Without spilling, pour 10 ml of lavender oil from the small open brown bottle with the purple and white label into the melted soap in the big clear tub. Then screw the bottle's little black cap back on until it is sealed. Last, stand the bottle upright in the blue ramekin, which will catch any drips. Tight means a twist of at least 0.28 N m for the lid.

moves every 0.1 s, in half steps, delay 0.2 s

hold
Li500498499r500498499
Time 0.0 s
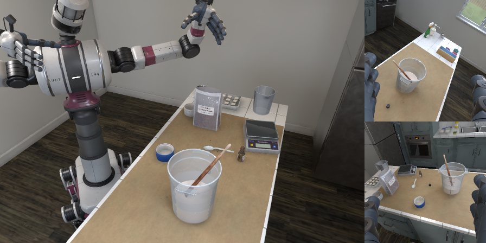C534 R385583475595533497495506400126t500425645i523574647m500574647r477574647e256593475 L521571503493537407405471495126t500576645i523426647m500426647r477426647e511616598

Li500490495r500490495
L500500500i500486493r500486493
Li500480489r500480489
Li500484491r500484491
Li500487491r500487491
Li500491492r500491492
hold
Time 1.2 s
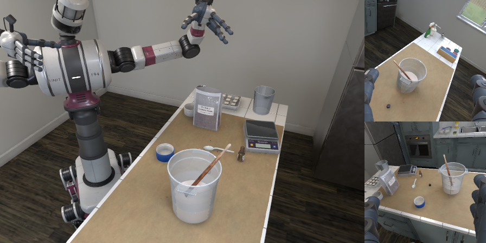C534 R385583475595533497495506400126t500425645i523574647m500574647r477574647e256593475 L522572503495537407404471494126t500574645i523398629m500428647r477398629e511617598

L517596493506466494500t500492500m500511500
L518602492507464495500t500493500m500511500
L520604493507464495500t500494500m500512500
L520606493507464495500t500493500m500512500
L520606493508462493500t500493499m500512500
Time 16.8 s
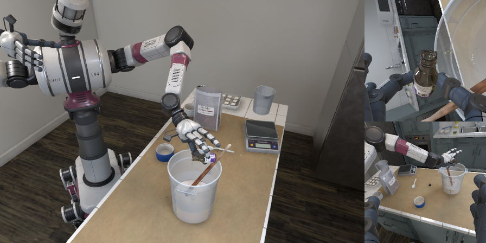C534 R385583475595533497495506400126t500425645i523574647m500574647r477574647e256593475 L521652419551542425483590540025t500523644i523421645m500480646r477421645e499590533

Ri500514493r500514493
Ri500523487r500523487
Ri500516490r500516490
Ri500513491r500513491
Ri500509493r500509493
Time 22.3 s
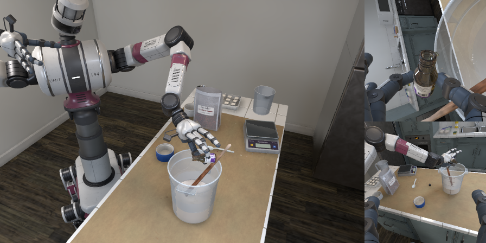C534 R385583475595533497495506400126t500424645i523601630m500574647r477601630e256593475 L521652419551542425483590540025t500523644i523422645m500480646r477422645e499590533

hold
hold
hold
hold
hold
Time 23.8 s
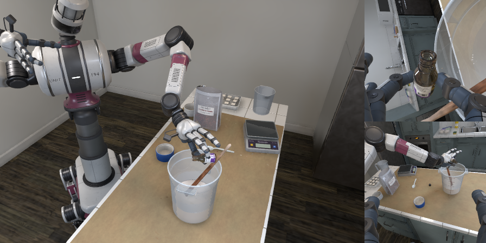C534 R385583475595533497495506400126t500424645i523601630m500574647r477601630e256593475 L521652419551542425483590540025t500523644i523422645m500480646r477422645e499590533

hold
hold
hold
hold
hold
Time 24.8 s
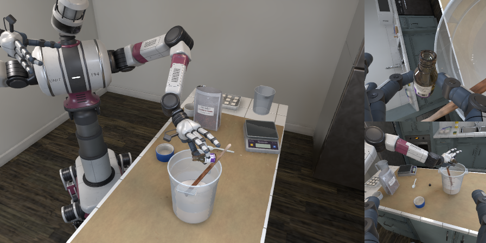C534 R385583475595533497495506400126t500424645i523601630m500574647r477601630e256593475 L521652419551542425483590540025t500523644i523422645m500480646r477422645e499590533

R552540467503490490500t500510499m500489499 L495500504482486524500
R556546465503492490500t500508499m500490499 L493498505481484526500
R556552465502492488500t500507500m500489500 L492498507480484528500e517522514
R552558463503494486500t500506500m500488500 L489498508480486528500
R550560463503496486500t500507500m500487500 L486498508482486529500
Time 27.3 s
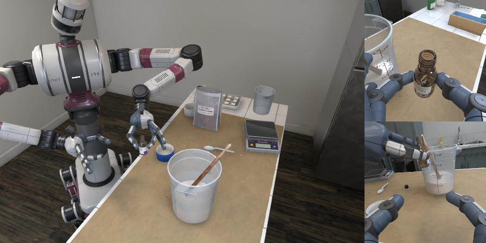C534 R425673452598506482482506402059t500460645i523603629m500537646r477603629e306624440 L465665447511543410401501489025t500522644i523422645m500480646r477422645e514617552

R494570524498510508500 L496606507500508500500
R494560524496510507500 L496604507500506500500
R494548519496508507500 L498592504m500523491
R495538513499506506500 L499578502
R498522508 L499560502
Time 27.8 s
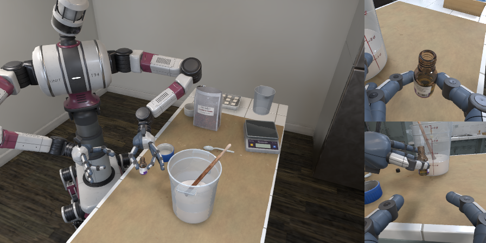C534 R423693458595512472472501404059t500460645i523603629m500537646r477603629e315638440 L463693449504542410400500496025t500522644i523422645m500480646r477422645e513632549

L499546502
L502526501
hold
hold
hold
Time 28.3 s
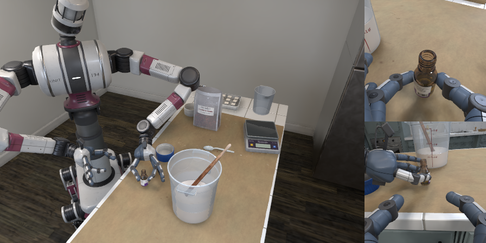C534 R423698460594514470469500405059t500460645i523603629m500537646r477603629e317641440 L463708449504542409400500496025t500522644i523422645m500480646r477422645e511640546

hold
hold
hold
hold
hold
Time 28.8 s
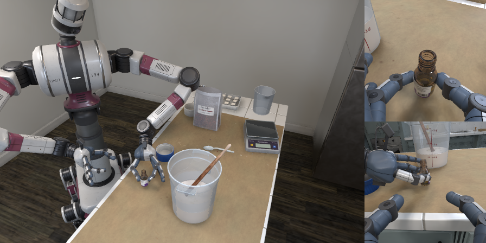C534 R423698460594514470469500405059t500460645i523603629m500537646r477603629e317641440 L463708449504542410400500496025t500522644i523422645m500480646r477422645e511640546

hold
hold
hold
hold
hold
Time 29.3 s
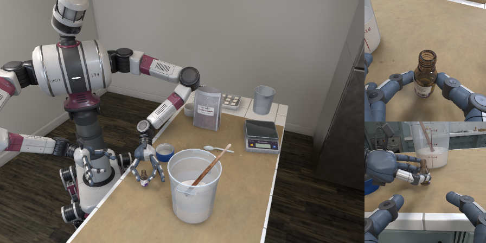C534 R423698460594514470469500405059t500460645i523603629m500537646r477603629e317641440 L463708449504542410400500496025t500522644i523422645m500480646r477422645e511640546

hold
hold
hold
hold
hold
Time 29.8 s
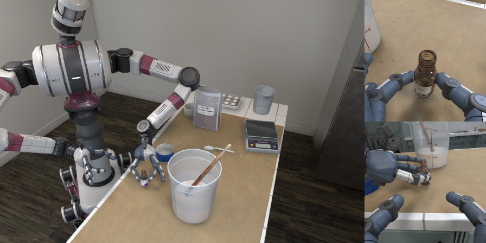C534 R423698460594514470469500405059t500460645i523603629m500537646r477603629e317641440 L463708449504542410400500496025t500522644i523422645m500480646r477422645e511640546

hold
hold
hold
hold
hold
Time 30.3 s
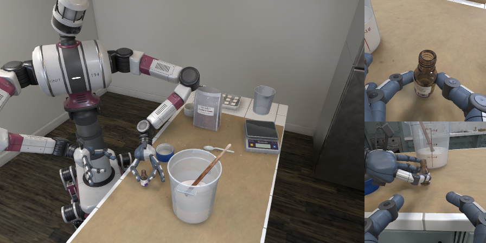C534 R423698460594514470469500405059t500460645i523603629m500537646r477603629e317641440 L463708449504542410400500496025t500522644i523422645m500480646r477422645e511640546

hold
hold
hold
hold
hold
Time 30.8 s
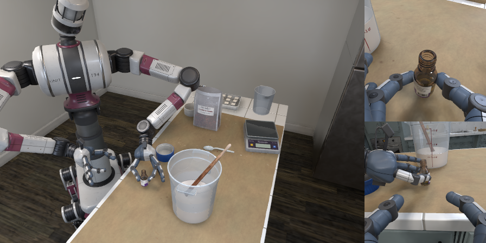C534 R423698460594514470469500405059t500460645i523603629m500537646r477603629e317641440 L463708449504542410400500496025t500522644i523422645m500480646r477422645e511640546

hold
hold
hold
hold
hold
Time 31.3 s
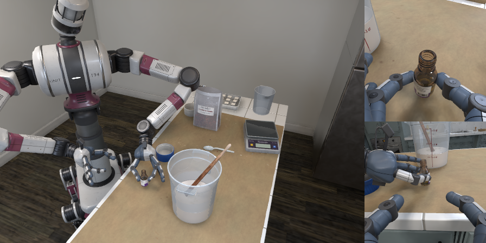C534 R423698460594514470469500405059t500460645i523603629m500537646r477603629e317641440 L463708449504542410400500496025t500522644i523422645m500480646r477422645e511640546

hold
hold
hold
L500504500
L500510500
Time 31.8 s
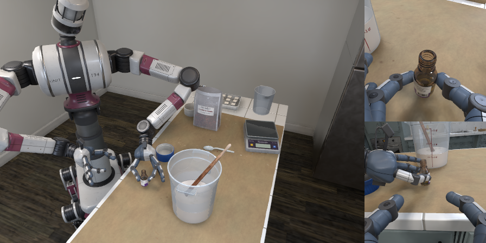C534 R423698460594514470469500405059t500460645i523603629m500537646r477603629e317641440 L463708449504542410400500496025t500522644i523422645m500480646r477422645e511640546

L500512500
L500510500
L500506500
L500504500
L500504500
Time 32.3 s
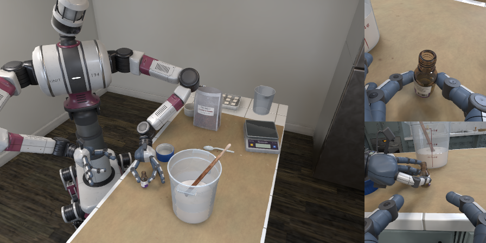C534 R423698460594514470469500405059t500460645i523603629m500537646r477603629e317641440 L463710449504542410400500496025t500522644i523422645m500480646r477422645e511641545

L500504500
hold
L500502500
hold
hold
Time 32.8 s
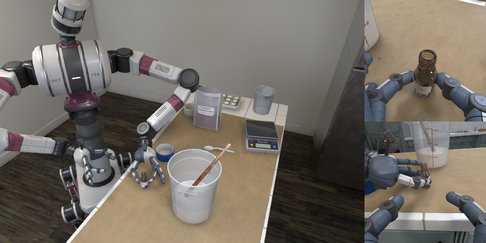C534 R423698460594514470469500405059t500460645i523603629m500537646r477603629e317641440 L463711449504542409400500496025t500522644i523422645m500480646r477422645e511642545

hold
hold
hold
hold
hold
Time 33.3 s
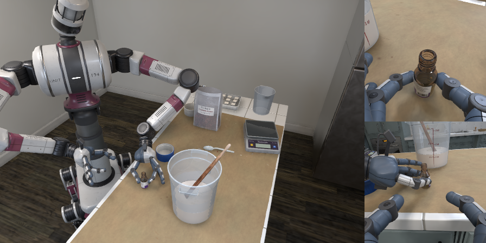C534 R423698460594514470469500405059t500460645i523603629m500537646r477603629e317641440 L463711449504542409400500496025t500522644i523422645m500480646r477422645e511642545

hold
hold
Lt500485495m500524490
hold
hold
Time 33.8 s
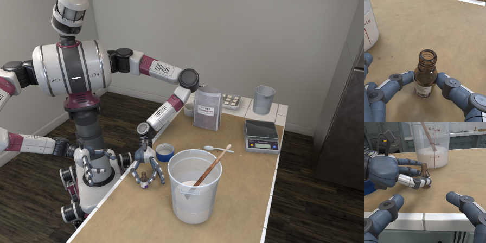C534 R423698460594514470469500405059t500460645i523603629m500537646r477603629e317641440 L463711449504542409400500496025t500522644i523422645m500480646r477422645e511642545

hold
hold
hold
hold
hold
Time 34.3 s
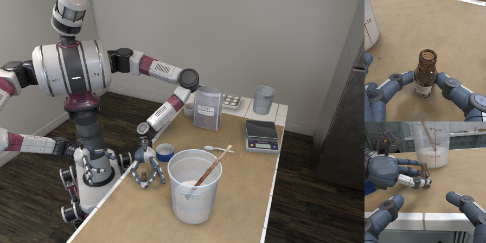C534 R423698460594514470469500405059t500460645i523603629m500537646r477603629e317641440 L463711449504542409400500496025t500523644i523422645m500480646r477422645e511642545

hold
hold
hold
hold
hold
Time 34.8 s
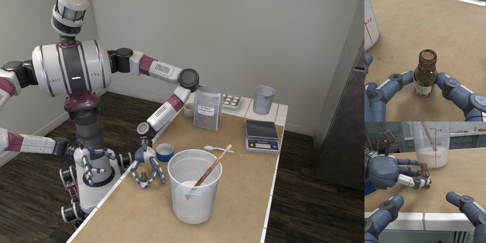C534 R423698460594514470469500405059t500460645i523603629m500537646r477603629e317641440 L463711449504542409400500496025t500523644i523422645m500480646r477422645e511642545

hold
hold
hold
hold
hold
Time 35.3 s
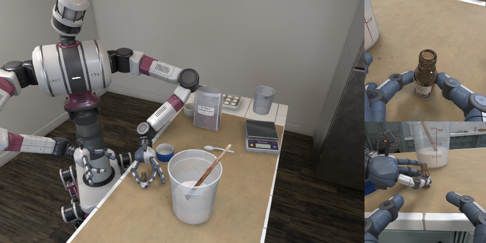C534 R423698460594514470469500405059t500460645i523603629m500537646r477603629e317641440 L463711449504542409400500496025t500523644i523422645m500480646r477422645e511642545

hold
hold
hold
hold
hold
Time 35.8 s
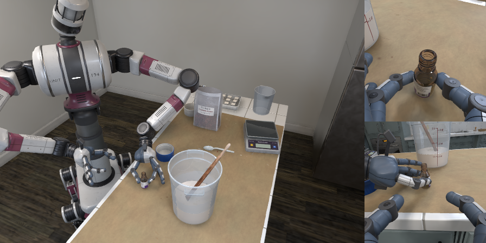C534 R423698460594514470469500405059t500460645i523603629m500537646r477603629e317641440 L463711449504542409400500496025t500523644i523422645m500480646r477422645e511642545

hold
hold
hold
hold
hold
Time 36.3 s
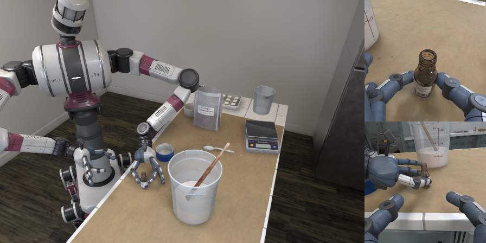C534 R423698460594514470469500405059t500460645i523603629m500537646r477603629e317641440 L463711449504542409400500496025t500523644i523422645m500480646r477422645e511642545

hold
hold
hold
hold
hold
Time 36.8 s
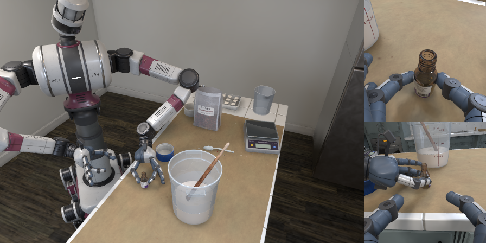C534 R423698460594514470469500405059t500460645i523603629m500537646r477603629e317641440 L463711449504542409400500496025t500523644i523422645m500480646r477422645e511642545

hold
hold
hold
hold
hold
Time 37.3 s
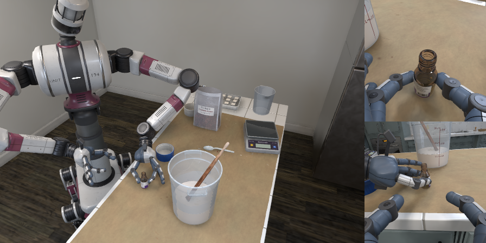C534 R423698460594514470469500405059t500460645i523603629m500537646r477603629e317641440 L463711449504542409400500496025t500523644i523422645m500480646r477422645e511642545

hold
hold
hold
hold
hold
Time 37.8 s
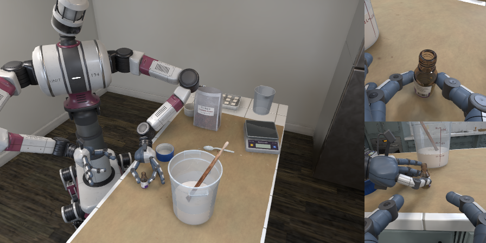C534 R423698460594514470469500405059t500460645i523603629m500537646r477603629e317641440 L463711449504542409400500496025t500523644i523422645m500480646r477422645e511642545

hold
hold
hold
hold
hold
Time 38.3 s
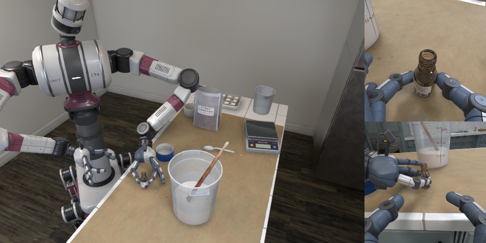C534 R423698460594514470469500405059t500460645i523603629m500537646r477603629e317641440 L463711449504542409400500496025t500523644i523422645m500480646r477422645e511642545

hold
hold
hold
hold
hold
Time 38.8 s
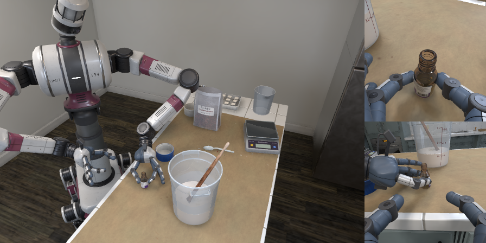C534 R423698460594514470469500405059t500460645i523603629m500537646r477603629e317641440 L463711449504542409400500496025t500523644i523422645m500480646r477422645e511642545

hold
hold
hold
hold
hold
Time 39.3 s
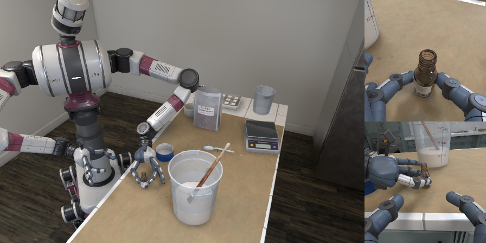C534 R423698460594514470469500405059t500460645i523603629m500537646r477603629e317641440 L463711449504542409400500496025t500523644i523422645m500480646r477422645e511642545

Rt500503500m500498501 Lt500487496m500521492
Rt500504499i500499501m500494500r500499501 Lt500495498m500509497
Rt500502500i500499500m500499501r500499500 Lt500501500m500499500
Rt500505499i500499501m500492499r500499501 Lt500502500m500498500
Rt500501500i500501499m500501500r500501499 L500502500t500503500m500497500
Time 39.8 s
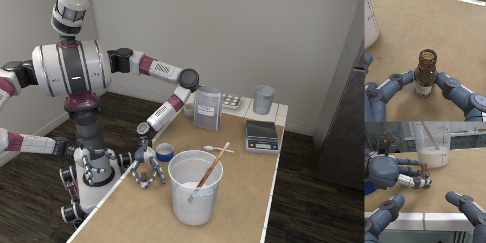C534 R423698460594514470469500405056t500462645i523603629m500535647r477603629e317641440 L463711449504542409400500496026t500523644i523422645m500480646r477422645e511642545

Ri500501499r500501499 Lt500504500m500497500
Lt500510500i500490495m500490500r500490495
Lt500508500i500483491m500491500r500483491
Li500483490r500483490
Li500487491r500487491
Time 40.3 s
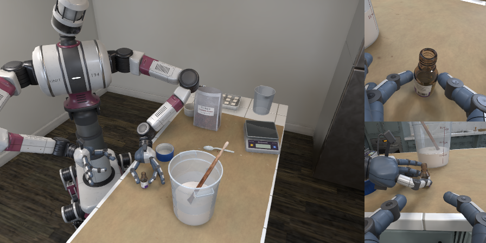C534 R423698460594514470469500405052t500464645i523602629m500534646r477602629e317641440 L463711449504542410400500496035t500528644i523421644m500475647r477421644e511642545

L500498500i500492493
L500484504502500501500i500493494r500495496e503494511
L501464507504498500500i500495496
L500442509506494501500i500496497
L499426511508492502500r500496497
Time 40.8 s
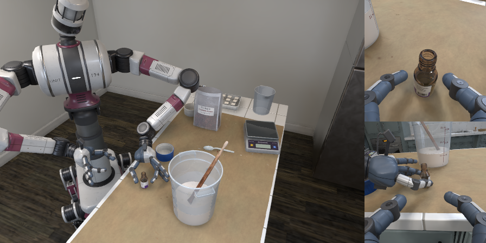C534 R423698460594514470469500405053t500464645i523602629m500534646r477602629e317641440 L463710450504543410400500496048t500533644i523401632m500468646r477406636e511641546

L503420520512486502500r500496497
L511422529516478504500r500496497
L517442535518472508500r500496496
L524466536519470511500
L526482535519468511500
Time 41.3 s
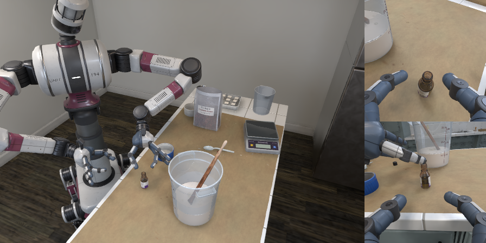C534 R423698460594514470469500405053t500464645i523602629m500534647r477602629e317641440 L464692454512551415401499485048t500534644i523397629m500468646r477401632e513628549

L528484536518466510500e503486504
L528486536518466510500
L529486534519466511500
L530484532519466511500
L529484534518468508500
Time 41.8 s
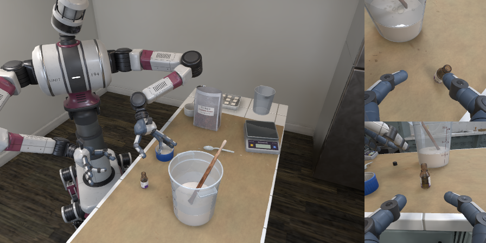C534 R423698460594514470469500405053t500464645i523602629m500534647r477602629e317641440 L471686465529566431410495457048t500534644i523397629m500468646r477398629e514622551

L529486534518468508500
L529486534519466511500
L531488531517466511500
L533492527517468511500
L541498518513466514500
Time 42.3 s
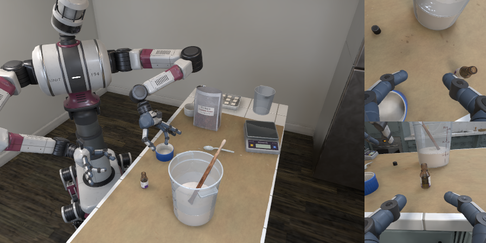C534 R423698460594514470469500405053t500464645i523602629m500534647r477602629e317641440 L479682474540579454427497431048t500534644i523397629m500468646r477398629e514617552

L547506510508466514500
L552512501506466515500
L554516498505466516500
R509504496 L555518496502466517500
R520508493 L554518498503466515500
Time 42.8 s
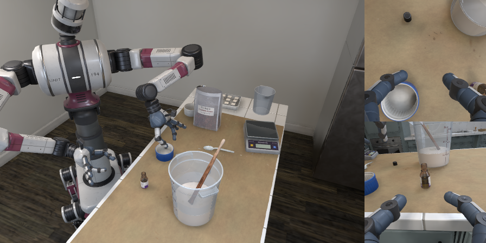C534 R423698460594514470469500405053t500464645i523602629m500534647r477602629e317641440 L490682479540588475452497412048t500534644i523397629m500468646r477398629e514616556

R530512491 L554518498503466515500
R536514488 L555518496503466515500
R542516486 L557518497502466517500e502516501
R546518487 L556516499502466517500
R549520486 L556518499503466515500
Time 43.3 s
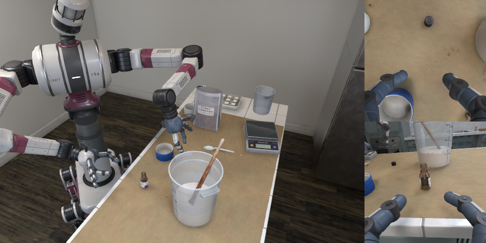C534 R428700458594514470469500405053t500464645i523602629m500534647r477602629e322643441 L504687478531594489483495402048t500534644i523397629m500468646r477398629e515617557

R549520486 L555518496503466515500
R549520486 L553518495503466515500
R549520486 L554518498501466514500
R550516484 L551520494500466516500
R547516485 L546524487499466515500
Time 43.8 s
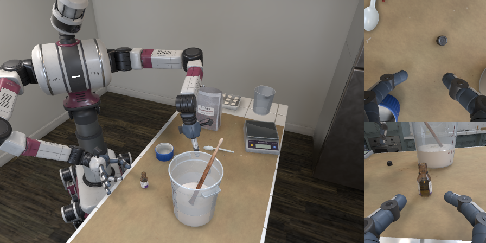C534 R441706454594514470470500405053t500464645i523602629m500534647r477602629e333646443 L519692478518598500515497401048t500534644i523397629m500468646r477398629e515620556

R543514485 L538528477498468512500
R536512488 L531530473496470511500
R531508490 L523526474495474509500
R524508493 L519522478494478506500
R515504497 L511514488495486504500
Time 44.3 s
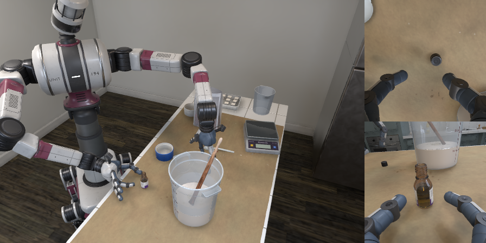C534 R453709450594514470469500405053t500464645i523602629m500534647r477602629e342650446 L530699473504600502544500410048t500534644i523397629m500468646r477398629e513623549

hold
hold
hold
hold
hold
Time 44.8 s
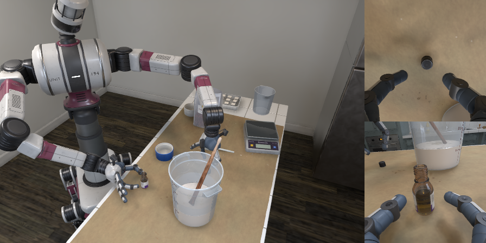C534 R457710449594514470469500405053t500464645i523602629m500534647r477602629e345651447 L532702470500600500554500416048t500534644i523397629m500468646r477398629e512625545

hold
hold
hold
hold
hold
